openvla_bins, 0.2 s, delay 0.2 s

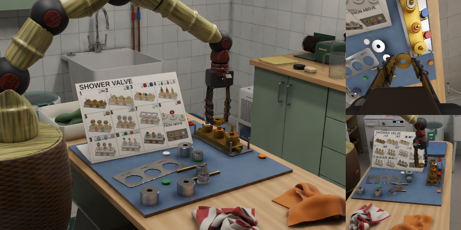R 166 7 1809, -1 95 32, 95 -10 30, 51. Base. Camera 755, 1 -95 -32

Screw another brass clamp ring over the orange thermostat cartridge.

132 121 150 128 59 104 79 128 128 128
